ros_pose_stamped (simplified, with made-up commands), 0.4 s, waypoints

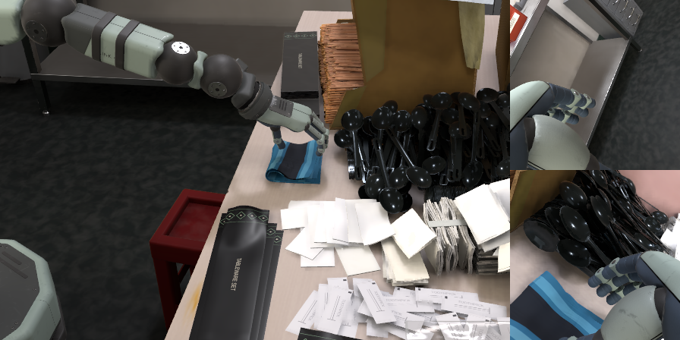R 392 -825 44, 28 1 -96, 46 -88 12, 56, tips 13 5 104, 18 74 105, 3 74 105, -10 74 103. L 552 -15 171, 0 0 -100, -100 0 0, 81, tips 13 10 103, 18 -89 104, 3 -89 105, -11 -90 102. Camera -459 -1480 725, 61 55 -56, 63 -77 -7
right_pose: {position: {x: 0.3917, y: -0.8254, z: 0.0438}, orientation: {x: 0.960, y: 0.241, z: 0.137, w: 0.027}}
right_gripper: {position: 0.0562}
right_thumb: {thumb_x: 0.0127, thumb_y: 0.0050, thumb_z: 0.1042}
right_index: {index_x: 0.0179, index_y: 0.0737, index_z: 0.1054}
right_middle: {middle_x: 0.0032, middle_y: 0.0739, middle_z: 0.1055}
right_ring: {ring_x: -0.0105, ring_y: 0.0739, ring_z: 0.1025}
left_pose: {position: {x: 0.5523, y: -0.0148, z: 0.1713}, orientation: {x: -0.707, y: 0.707, z: 0.002, w: 0.000}}
left_gripper: {position: 0.0806}
left_thumb: {thumb_x: 0.0126, thumb_y: 0.0103, thumb_z: 0.1033}
left_index: {index_x: 0.0178, index_y: -0.0890, index_z: 0.1043}
left_middle: {middle_x: 0.0034, middle_y: -0.0895, middle_z: 0.1053}
left_ring: {ring_x: -0.0106, ring_y: -0.0901, ring_z: 0.1021}

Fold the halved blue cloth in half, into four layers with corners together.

right_pose: {position: {x: 0.3648, y: -0.8222, z: 0.0698}, orientation: {x: 0.937, y: 0.327, z: 0.115, w: 0.051}}
right_gripper: {position: 0.0806}
right_thumb: {thumb_x: 0.0126, thumb_y: -0.0111, thumb_z: 0.1033}
right_index: {index_x: 0.0180, index_y: 0.0888, index_z: 0.1046}
right_middle: {middle_x: 0.0032, middle_y: 0.0898, middle_z: 0.1055}
right_ring: {ring_x: -0.0105, ring_y: 0.0887, ring_z: 0.1027}
left_pose: {position: {x: 0.5520, y: -0.0145, z: 0.1715}, orientation: {x: -0.707, y: 0.707, z: 0.001, w: 0.000}}
